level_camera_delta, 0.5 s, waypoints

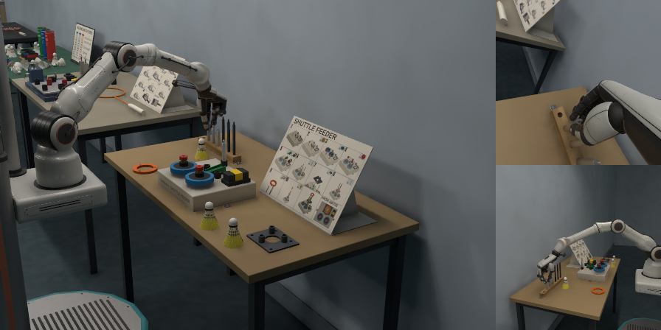R -174 776 2618, 0 100 0, 36 0 93, 5, tips 22 53 176, 34 78 178, 9 81 178, -14 57 88, -30 56 79. Base. Camera 875, 0 35 94, 100 0 0

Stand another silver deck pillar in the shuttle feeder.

R499445494500500500495t501507498i499496498m500496498r499502492l500502494 B500500500
